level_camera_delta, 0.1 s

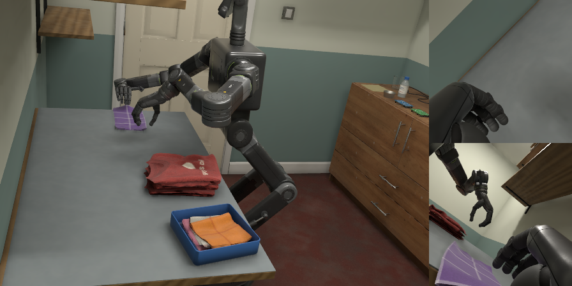R -322 758 2070, 21 56 -80, 13 -83 -54, 29, tips 15 26 124, 21 69 125, 4 70 125, -13 69 122, -27 71 109. L -184 665 1651, -7 100 0, 100 7 6, 31, tips 15 -24 124, 21 -69 125, 4 -69 125, -13 -70 122, -28 -72 109. Base. Camera 784, 5 40 92, 99 -13 0

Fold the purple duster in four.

R500500500500500500496t500504499i500497499m500500500r500496500l500496500 L500500500500500500501t500499500i500500500m500500500r500500500l500500500 B500500500
